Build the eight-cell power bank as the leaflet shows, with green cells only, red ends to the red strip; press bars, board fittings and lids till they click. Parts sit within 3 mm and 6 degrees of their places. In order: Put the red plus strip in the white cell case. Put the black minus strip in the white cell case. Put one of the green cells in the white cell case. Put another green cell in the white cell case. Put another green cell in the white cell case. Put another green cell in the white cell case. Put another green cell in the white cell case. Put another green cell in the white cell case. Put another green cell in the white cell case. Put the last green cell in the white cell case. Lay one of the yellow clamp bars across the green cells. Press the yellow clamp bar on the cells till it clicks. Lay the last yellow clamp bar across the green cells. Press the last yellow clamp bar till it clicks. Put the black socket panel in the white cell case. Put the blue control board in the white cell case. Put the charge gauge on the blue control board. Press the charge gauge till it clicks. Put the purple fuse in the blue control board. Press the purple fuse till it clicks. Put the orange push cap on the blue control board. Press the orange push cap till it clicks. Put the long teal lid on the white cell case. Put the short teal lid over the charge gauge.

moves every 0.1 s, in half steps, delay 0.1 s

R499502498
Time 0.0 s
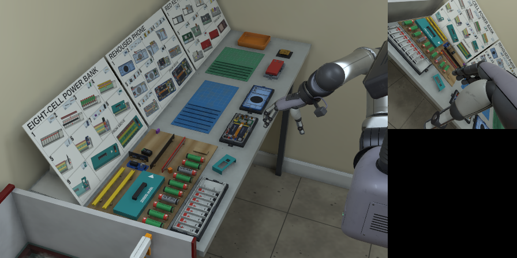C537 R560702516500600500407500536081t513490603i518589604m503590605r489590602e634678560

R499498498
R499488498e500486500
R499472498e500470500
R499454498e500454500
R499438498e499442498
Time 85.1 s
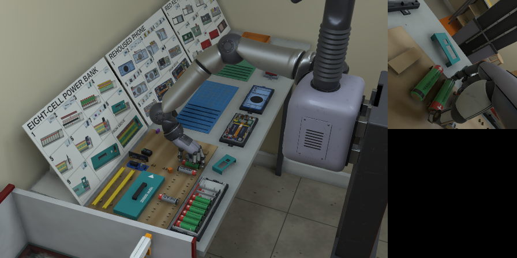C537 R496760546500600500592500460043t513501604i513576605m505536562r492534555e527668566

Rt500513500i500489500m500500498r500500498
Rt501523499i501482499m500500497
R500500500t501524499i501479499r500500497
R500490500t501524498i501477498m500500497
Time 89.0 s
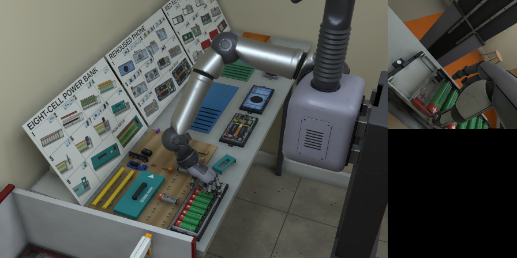C537 R507756509498600501591503460049t512497604i513582605m505536560r492535552e522660552

hold
hold
R500490503
R497478512
R493476543
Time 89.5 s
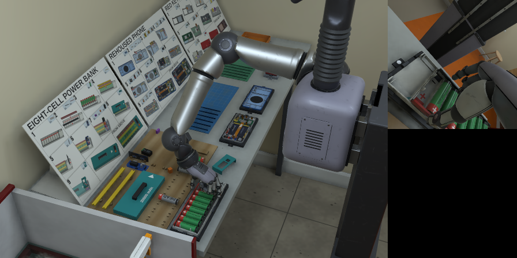C537 R507756509498600501592503460049t512497604i513581605m505536562r492534555e522660553

R488480580499500498500
R482490612
R478496633
R478500643500500497500
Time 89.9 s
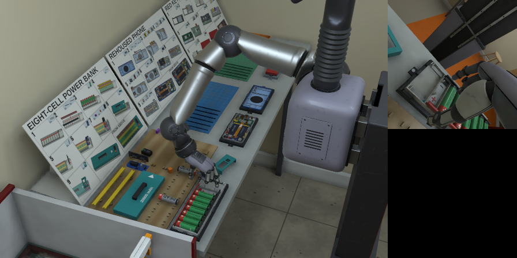C537 R505752519498600501592502460049t512497604i513581605m505536562r492534555e525658559

R477502645500498497500
R478506637
R482510622500498497500
R486520591
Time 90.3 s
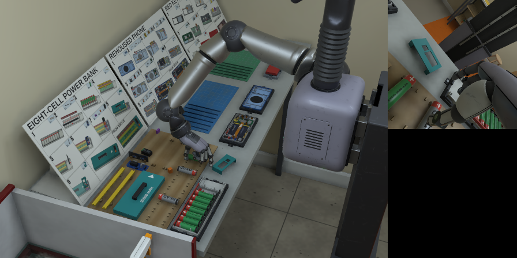C537 R501752541499600500592501460049t512497604i513581605m505536562r492534555e529659568

R492526559
R496522531
hold
hold
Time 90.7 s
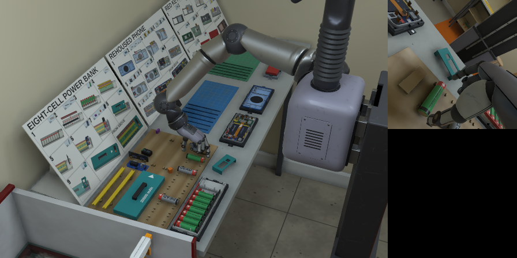C537 R499755553500600500592500461049t512497604i513581605m505536562r492534555e530663571

hold
hold
R500512497
R500522497
R499526498
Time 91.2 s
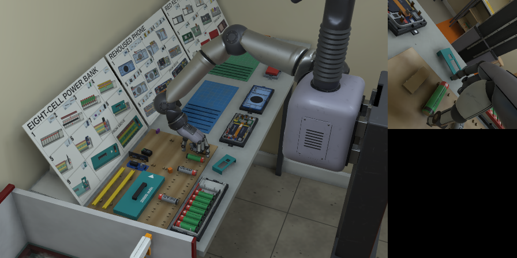C537 R499756554500600500592500461049t512497604i513581605m505536562r492534555e530664570

R500526500t500505500i500495500
R500518500i500494500
Rt500505500
Rt500505500i500494500
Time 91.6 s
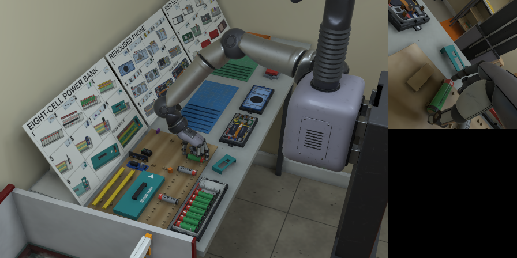C537 R499759554500600500592500461044t512501604i513577605m505536562r492534555e529667570

hold
Rt501513500i501487500m500500498r500500498
Rt501521499i501479499m500500497
Rt502523499i502477499r500500497
R500502500t502524498i502476498m500500497
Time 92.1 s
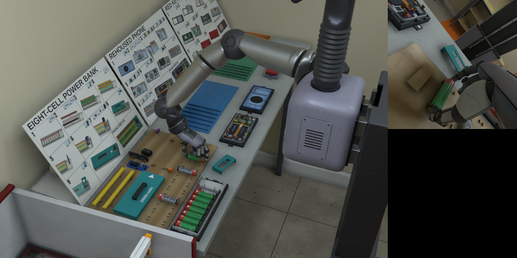C537 R499760554500600500592500461040t512503604i512574605m505536560r492534554e529667570

R500492500t501524498m500500497r500500498
R500478497r500500498
R502462489m500500497r500500498
R506454478500504500500
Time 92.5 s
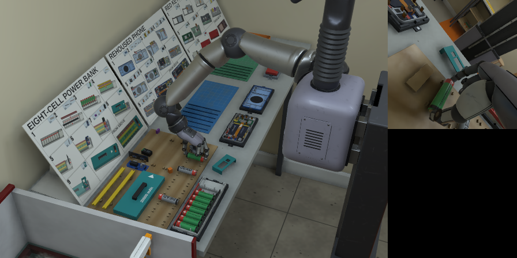C537 R499758554500600500592500461039t512504605i513574605m505536557r492534551e530666570

R505460474500520500500m500500498r500500498
R505474474500542500500m500500498r500500498
R507486472500574500500
R509492468498600501500
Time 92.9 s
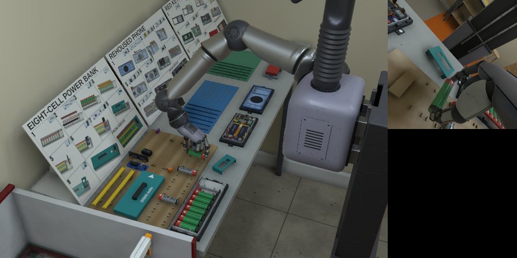C537 R500752550500600500586500449039t512504605i513574605m505537554r492534549e531660571

R511496462498618501500t502524498m500501499r500501499
R512496453498628501500
R513498448499632498500
R512498443497636500500
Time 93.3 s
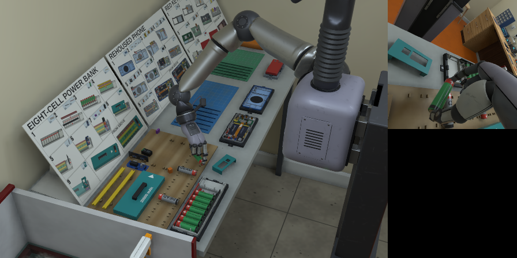C537 R502751544499600501540501408040t512504605i513574605m505537553r492535548e538657579

R512500440497636500500r500501499
R515500441497636500500
R515500441497636500500
R516500442500636500500
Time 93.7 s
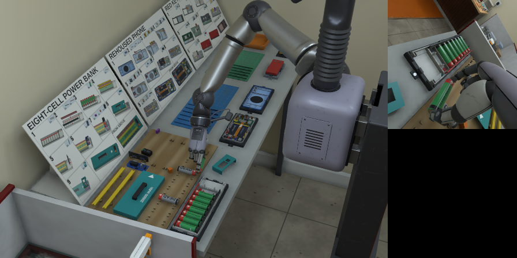C537 R503751535500600500468500405040t512504605i513574605m505537553r492536547e546651584

R515500444500636500500
R516500448500636500500e469522483
R514502452500634500500e453546475
R516504458503634500500e438562464
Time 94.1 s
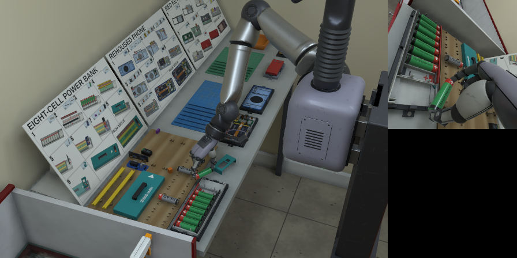C537 R505751525500600499412500452040t512504605i513574605m505537553r492536547e545650582

R514504462503628500500e428570449
R512502466503618500500e431572442
R510502470503592500500
R508504471503566500500
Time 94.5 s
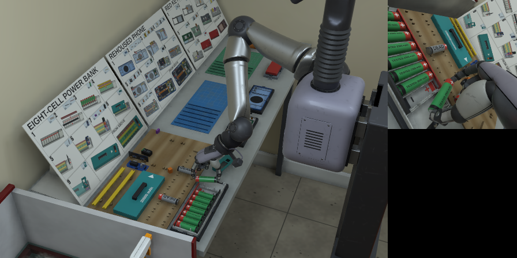C537 R507751519500600499402501519040t512504605i513574605m505537553r492536547e535659576

R507510472501538502500
R507514472
R504512479
R503508488
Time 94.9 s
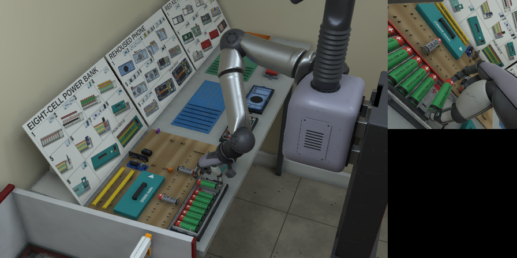C537 R508752515500600500408500540040t512504605i513574605m505537553r492536547e529666569

hold
hold
hold
R502504499501500502500
R502504499502500503500
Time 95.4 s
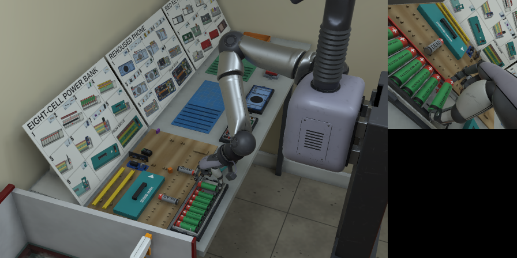C537 R509753514500600500408500540040t512504605i513574605m505537553r492536547e528667568

R502508499
R500512500
R500514500
R500516500t502518499i500482499
